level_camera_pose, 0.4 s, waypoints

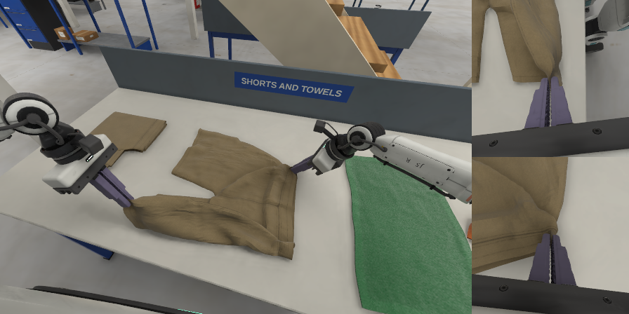R 214 536 415, -36 88 30, 65 0 76, 4. L -282 443 240, 23 97 -10, -16 -6 -98, 4. Base. Head 9 49. Camera 1367, 0 75 66, 100 0 0
R554634354464588530565500576004 L429611310523597490484494402004 B500500500 E500500

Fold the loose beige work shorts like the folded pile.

R554634354464588530565500576003 L425612298536593492484498401000
